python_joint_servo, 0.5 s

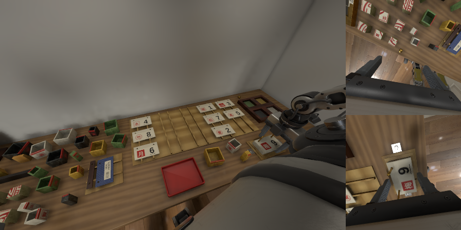R joints 34 121 -87 115 -81 37 -88, 144 -538 41, 0 0 -100, -98 22 0, 71. L joints 89 85 -89 134 90 -90 49, 300 312 154, 0 0 -100, 0 -100 0, 110. Torso joints 410. Base. Head -31 45. Camera 110 -42 486, 60 -36 -71, -52 -86 0
right.servo_j([0.599, 2.112, -1.523, 2.006, -1.408, 0.654, -1.527])
right.gripper.move(0.071)
left.servo_j([1.554, 1.483, -1.560, 2.341, 1.566, -1.567, 0.859])
left.gripper.move(0.110)
torso.move(0.410)
base.move(0.000, 0.000, 0.000)
head.move(-0.542, 0.787)

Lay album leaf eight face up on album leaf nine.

right.servo_j([0.570, 2.199, -1.292, 2.174, -1.401, 0.803, -1.363])
left.servo_j([1.555, 1.481, -1.560, 2.340, 1.566, -1.568, 0.860])
